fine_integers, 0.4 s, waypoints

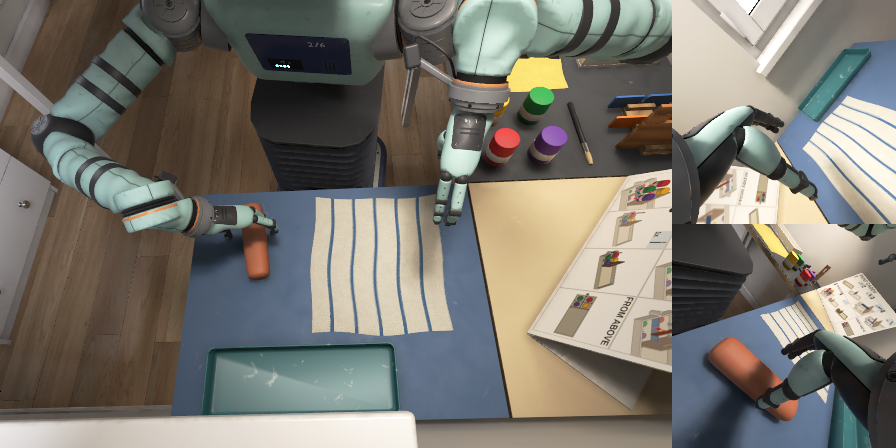R 482 -66 831, 0 0 -100, -31 95 0, 68, tips 13 2 106, 18 81 107, 3 85 106. L 458 253 1024, 0 0 -100, -100 0 0, 81, tips 13 10 103, 18 -89 104, 3 -90 105. Base. Camera 719 161 1471, -39 -9 -92, -12 99 -4
48156,-6554,83126,4909,-31027,-19,6832,1271,198,10630,1772,8119,10654,346,8463,10576,45830,25343,102436,22200,-22164,-35,8060,1268,1030,10332,1783,-8901,10427,346,-8950,10525,0,0,0

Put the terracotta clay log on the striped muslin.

48125,-6495,82572,4919,-31053,-6,7846,1271,-521,10478,1773,8513,10591,345,8460,10543,45788,25368,102448,22206,-22168,-23,8060,1268,1030,10332,1783,-8901,10427,346,-8950,10525,4,3,-3
